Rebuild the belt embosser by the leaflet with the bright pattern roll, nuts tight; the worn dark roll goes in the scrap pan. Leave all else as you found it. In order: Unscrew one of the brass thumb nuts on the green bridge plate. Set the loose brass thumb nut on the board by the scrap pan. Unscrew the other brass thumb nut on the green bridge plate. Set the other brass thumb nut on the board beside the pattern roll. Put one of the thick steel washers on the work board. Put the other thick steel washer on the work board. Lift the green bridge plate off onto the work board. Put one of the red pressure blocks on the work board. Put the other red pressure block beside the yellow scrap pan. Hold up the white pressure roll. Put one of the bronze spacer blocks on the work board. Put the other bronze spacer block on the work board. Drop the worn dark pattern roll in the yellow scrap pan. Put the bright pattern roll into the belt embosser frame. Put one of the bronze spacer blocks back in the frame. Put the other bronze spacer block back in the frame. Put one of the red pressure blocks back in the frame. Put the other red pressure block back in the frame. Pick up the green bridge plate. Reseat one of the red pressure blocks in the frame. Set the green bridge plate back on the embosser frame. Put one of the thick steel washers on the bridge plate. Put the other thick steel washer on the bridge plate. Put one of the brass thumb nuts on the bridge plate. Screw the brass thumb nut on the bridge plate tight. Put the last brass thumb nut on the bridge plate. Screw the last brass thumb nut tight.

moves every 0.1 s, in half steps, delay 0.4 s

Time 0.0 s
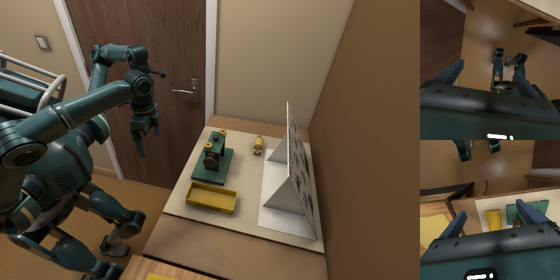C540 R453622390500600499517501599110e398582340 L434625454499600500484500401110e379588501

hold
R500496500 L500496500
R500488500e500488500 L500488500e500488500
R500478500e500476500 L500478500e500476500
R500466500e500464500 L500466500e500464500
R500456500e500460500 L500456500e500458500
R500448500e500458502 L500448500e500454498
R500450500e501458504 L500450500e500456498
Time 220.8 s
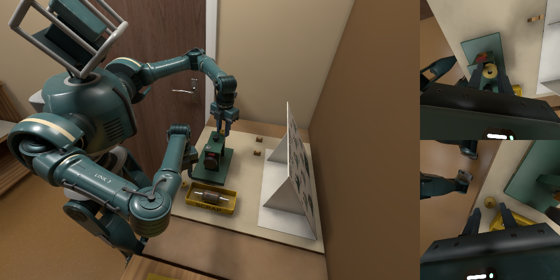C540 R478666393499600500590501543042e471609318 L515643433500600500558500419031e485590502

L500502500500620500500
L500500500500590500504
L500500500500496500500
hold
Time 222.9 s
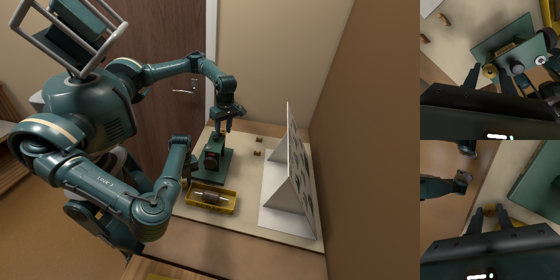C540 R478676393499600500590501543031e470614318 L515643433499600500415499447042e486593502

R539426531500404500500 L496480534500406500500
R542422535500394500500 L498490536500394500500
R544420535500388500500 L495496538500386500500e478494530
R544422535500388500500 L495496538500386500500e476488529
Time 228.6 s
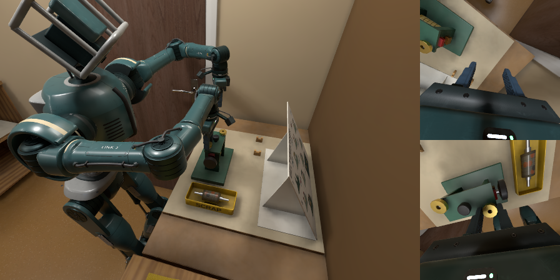C540 R501640412500600500450500413031e478589340 L511630474500600500490500599060e460587528

R500496500500572500500
hold
hold
hold
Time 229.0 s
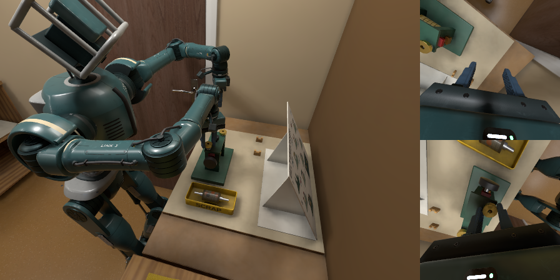C540 R501640412500600500401500483031e478587340 L511630474500600500490500599060e460587528

R500500500
hold
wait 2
R500498500500452500510
R500496500500402500500
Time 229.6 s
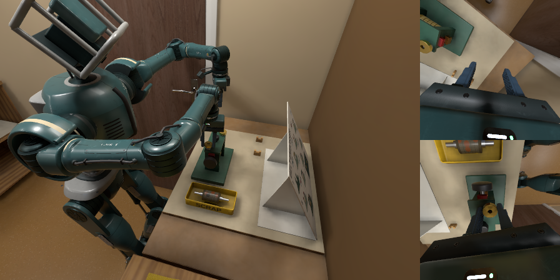C540 R501640412500600500400500505031e478587340 L511630474500600500490500599060e460587528

R500496500500378500500
R498500500500378500500
R498502500500378500500
R500502500500376500500
R500502500500378500500
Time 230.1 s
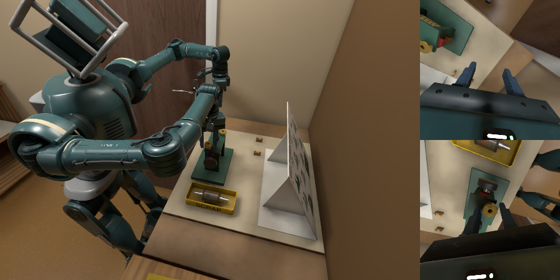C540 R501640412500600500413500451041e478588340 L511630474500600500490500599060e460587528

R500502500500378500500
R500500500500378500500
R500500500500378500500
R500500500502378500500
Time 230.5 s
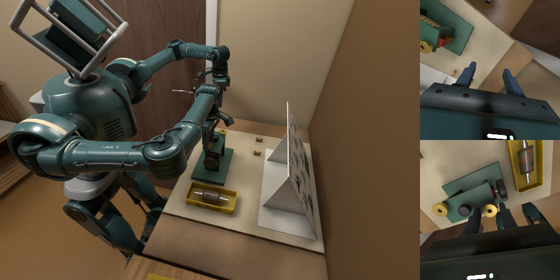C540 R501640412500600500484500401041e478589340 L511630474500600500490500599060e460587528

R500502500502378500500
R500502500500378498500
R500500500500376498500
R500500500500378500500
